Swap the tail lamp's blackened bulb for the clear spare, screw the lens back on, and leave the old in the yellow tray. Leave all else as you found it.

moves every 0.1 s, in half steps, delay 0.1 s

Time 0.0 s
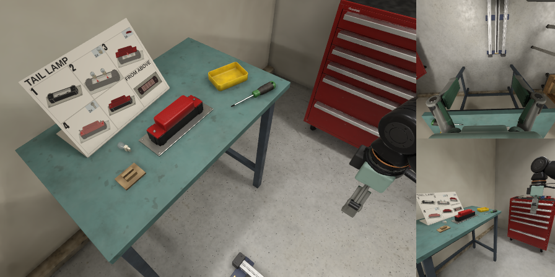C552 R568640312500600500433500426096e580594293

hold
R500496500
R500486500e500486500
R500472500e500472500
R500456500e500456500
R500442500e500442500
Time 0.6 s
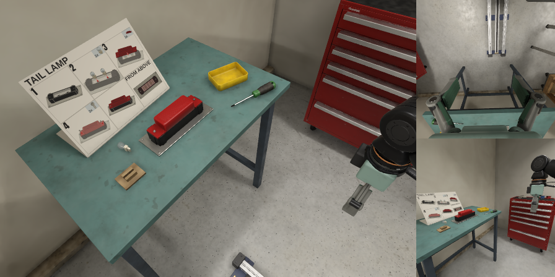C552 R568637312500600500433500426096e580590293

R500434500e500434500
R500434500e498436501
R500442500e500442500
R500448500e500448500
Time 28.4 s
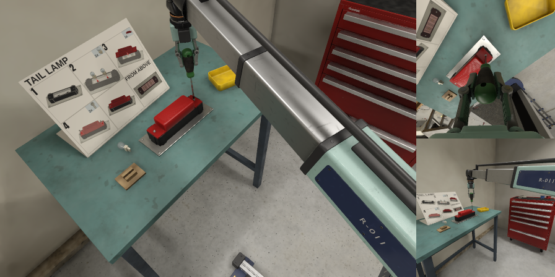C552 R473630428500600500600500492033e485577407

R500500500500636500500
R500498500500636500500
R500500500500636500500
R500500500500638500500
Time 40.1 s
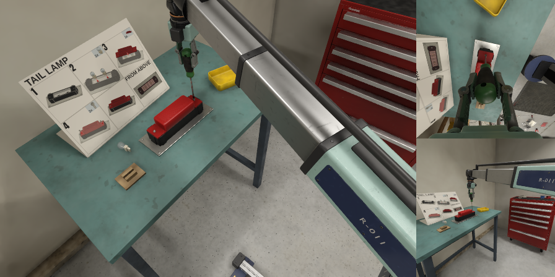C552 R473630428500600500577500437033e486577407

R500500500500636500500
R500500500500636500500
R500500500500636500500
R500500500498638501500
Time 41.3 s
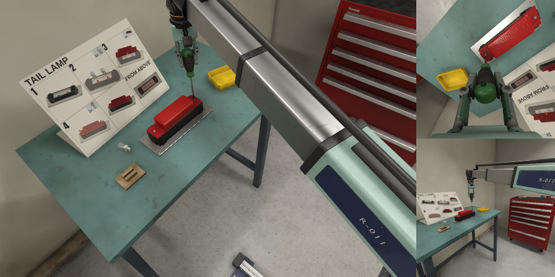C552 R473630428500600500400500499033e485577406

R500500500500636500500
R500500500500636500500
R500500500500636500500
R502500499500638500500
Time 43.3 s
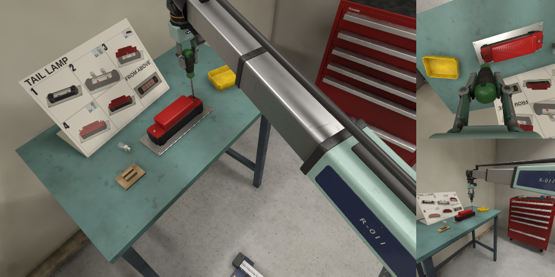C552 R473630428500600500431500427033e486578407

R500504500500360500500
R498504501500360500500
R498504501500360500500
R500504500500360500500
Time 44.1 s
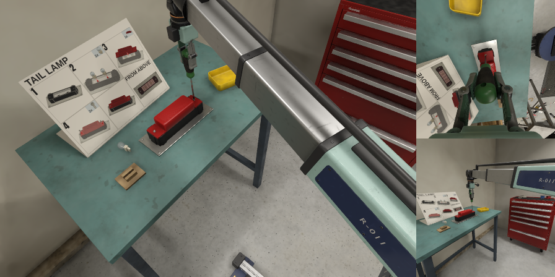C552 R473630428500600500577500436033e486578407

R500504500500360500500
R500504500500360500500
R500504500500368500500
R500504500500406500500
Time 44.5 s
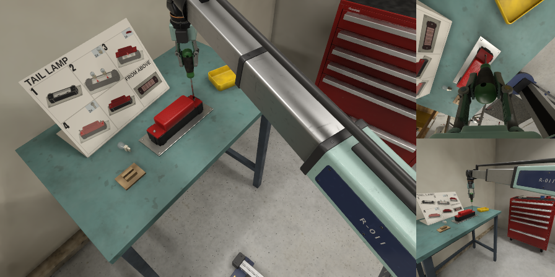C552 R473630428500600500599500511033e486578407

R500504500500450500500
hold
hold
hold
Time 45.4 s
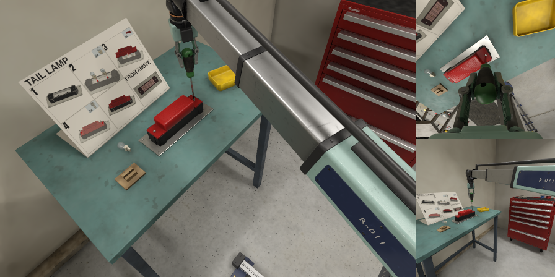C552 R473629428500600500598500519033e486577407

R500500500500632500500
R500500500500636500500
R500498500500636500500
R500500500500638500500
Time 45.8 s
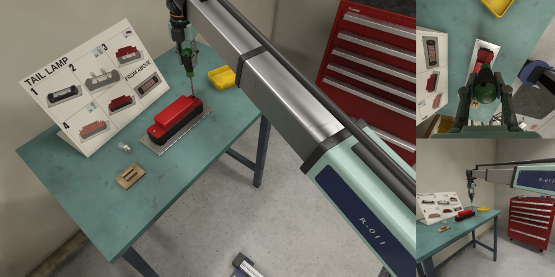C552 R473629428500600500577500437033e486577407

R500500500500638500500
R500500500500638500500
R500500500500636500500
R500500500500636500500
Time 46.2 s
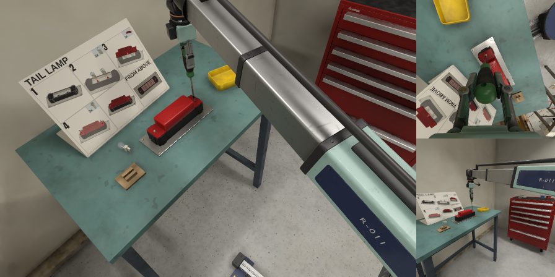C552 R473630428500600500517500401033e486577407

R500500500500636500500
R500498500500636500500
R500498500500638500500
R500498500500638500500
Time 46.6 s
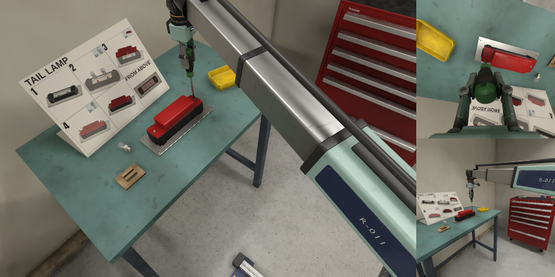C552 R473629428500600500440500420033e486577407

R500500500500638500500
R500500500500636500500
R500500500500636500500
R500500500500636500500
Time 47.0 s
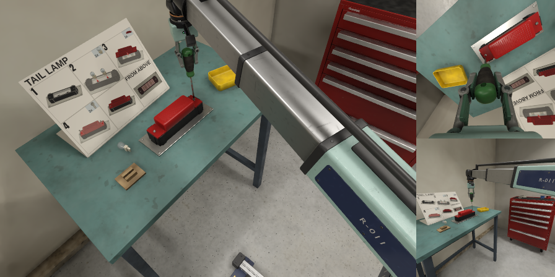C552 R473629428500600500401500489033e485577407

R500500500500638500500
R500500500501638502500
R502500499501638502500
R501500497500636500500
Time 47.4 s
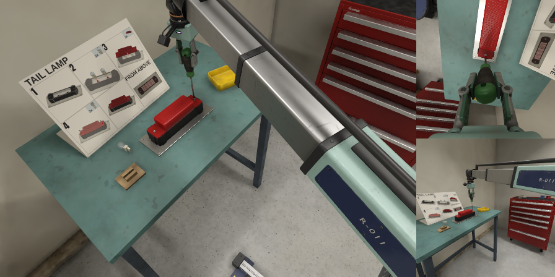C552 R473630428500600500431500572033e485577407

R500500500500630500500
R500504500500592500500
R500506500500542500500
R500506500500470500500
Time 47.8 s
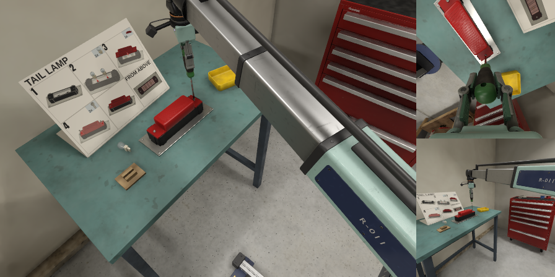C552 R473630428500600500481500598033e486577407

R500506500500414500500
R500504500500378500500
R500504500500366500500
R500504500500362500500
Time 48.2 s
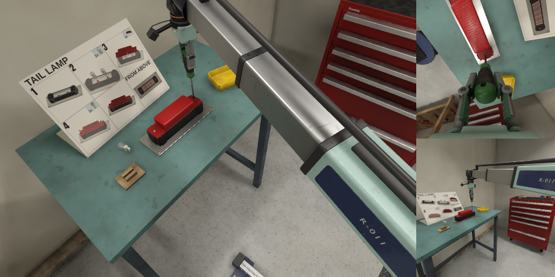C552 R473630428500600500439500579033e486578407

R498504501500362500500
R498504501500362500500
R498504501500362500500
R500504500500360500500
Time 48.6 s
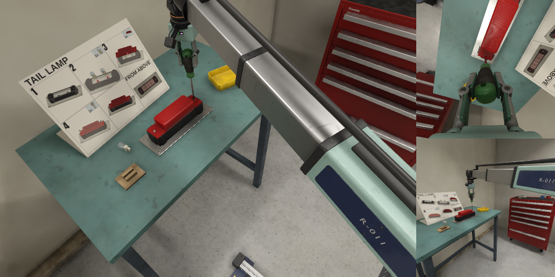C552 R473630428500600500401500510033e486578407

R500504500500360500500
R500504500500360500500
R498504501500362500500
R498504501500362500500
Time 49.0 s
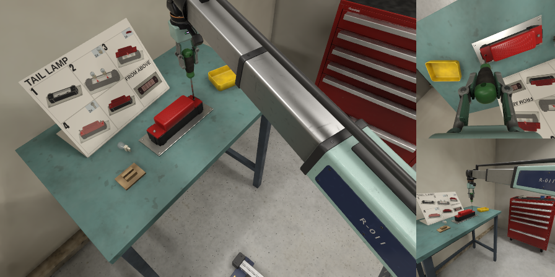C552 R473630428500600500425500434033e486578407

R498504501500362500500
R500504500500360500500
R500504500500360500500
R500504500500362500500
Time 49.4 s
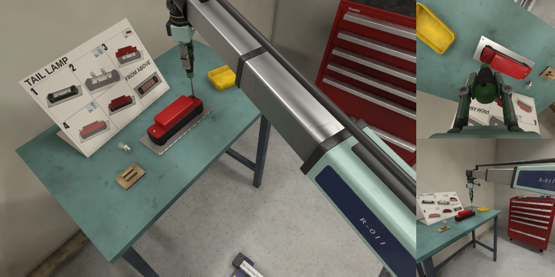C552 R473630428500600500496500400033e486578407

R500504500500362500500
R500504500500362500500
R500504500500360500500
R500502500500360500500
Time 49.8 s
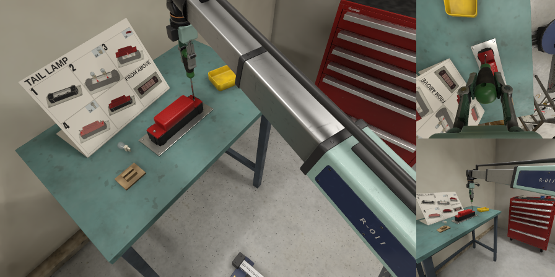C552 R473630428500600500570500428033e486578407

R500502500500360500500
R500502500500362500500
R500502500500370500500
R500502500500408500500
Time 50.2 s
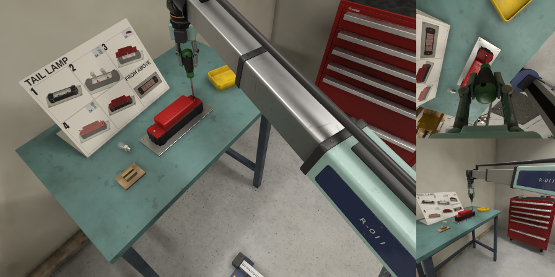C552 R473630428500600500600500502033e486578407

R500502500500452500500
R500502500500484500500
hold
hold
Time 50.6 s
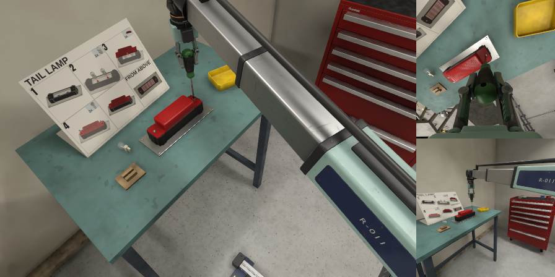C552 R473630428500600500594500533033e486578407

R497478499500506500500
R496456498500516500500
R491448489500546500500
R484458479500578500500
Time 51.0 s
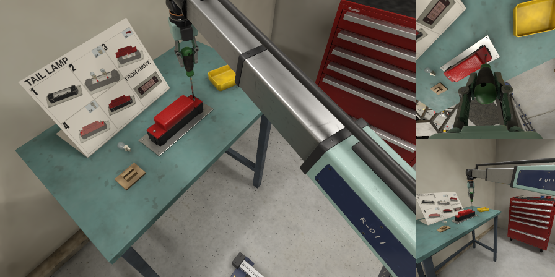C552 R472626427500600500596500528033e485573406

R477474472500608500500
R473480470500624500500
R472486468500632500500
R472488468500636500500
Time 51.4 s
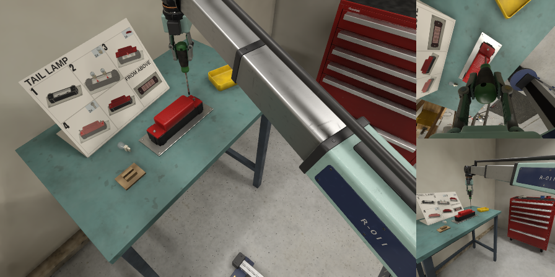C552 R469621423500600500594500466033e481569402

R471492467498636501500
R471492467498636501500
R471494467498636501500
R470496465499636498500
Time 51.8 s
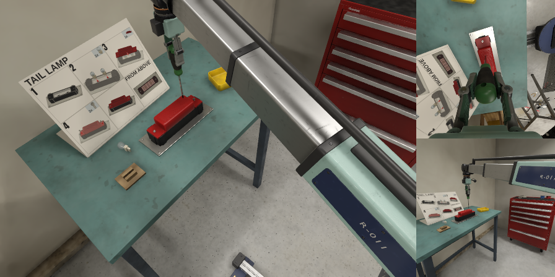C552 R463619417499600500531500405033e477568397

R470498465499636498500
R471500467500636500500
R471500467500636500500
R470500465500636500500
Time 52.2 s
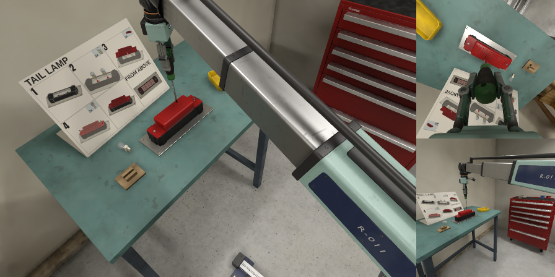C552 R459619411500600500462500408033e473568391

R470498465500636500500
R472498466500636500500
R472498466500636500500
R471500467500636500500
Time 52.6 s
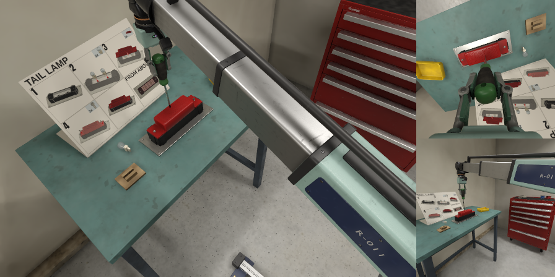C552 R453619405500600500407500463033e468568386

R471500467500636500500
R470500465500636500500
R470500465500636500500
R471500467500636500500
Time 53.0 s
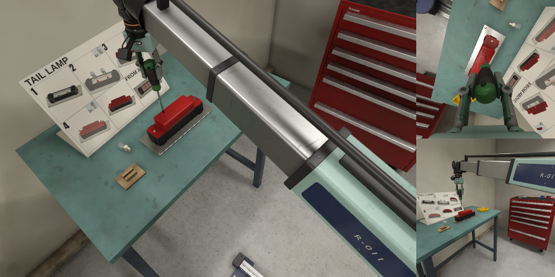C552 R448619399500600500409500542033e463568380

R471500467500636500500
R471500467501636502500
R475506469501636502500
R480514477500636500500
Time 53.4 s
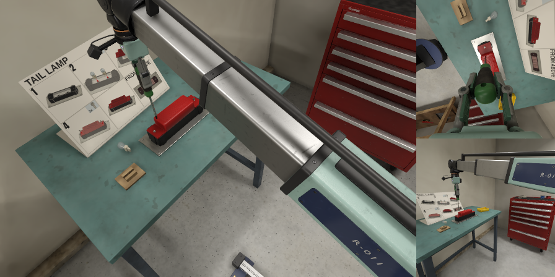C552 R443619394500600500468500595033e459568375

R487526484498636501500
R493532493500628500500
R498526497500592500500
hold
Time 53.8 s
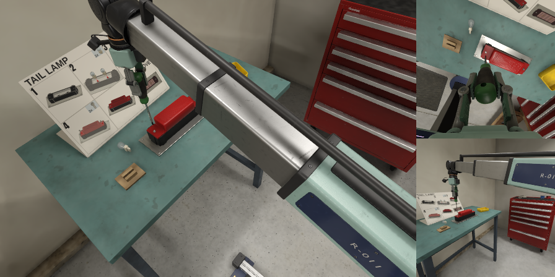C552 R441624391500600500544500590033e458573374

R500504500500516500500
hold
hold
hold
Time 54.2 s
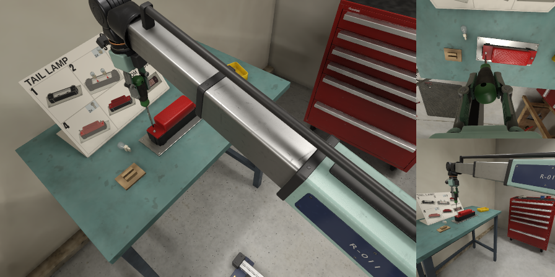C552 R441625391500600500555500584033e458573374

hold
R500508500
R498518501
R497526502
R495526503
hold
